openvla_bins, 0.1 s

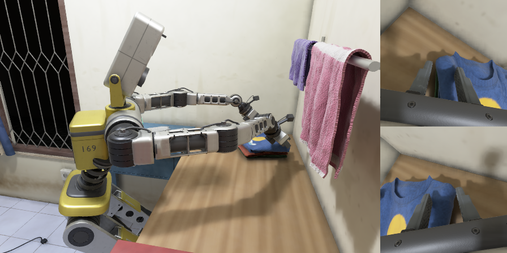R 418 71 1159, 59 43 68, 44 53 -72, 42. L 388 2 1347, 75 65 10, 2 13 -99, 39. Base. Camera 563, 1 -93 -36

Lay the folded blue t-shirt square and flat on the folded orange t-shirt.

129 132 130 128 128 128 107 129 132 129 128 128 128 97 128 128 128
